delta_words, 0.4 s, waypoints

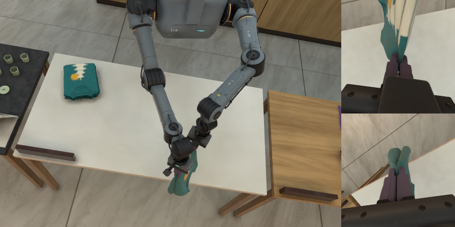R 185 1245 383, 7 98 -20, -87 16 47, 6. L 257 1244 513, -8 99 -11, -88 -2 48, 7. Base. Camera 1555, 11 87 48, 99 -12 0

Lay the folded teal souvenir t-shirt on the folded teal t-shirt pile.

R left 1 close 2 L left 1 tipaway 0 close 3 B464483410
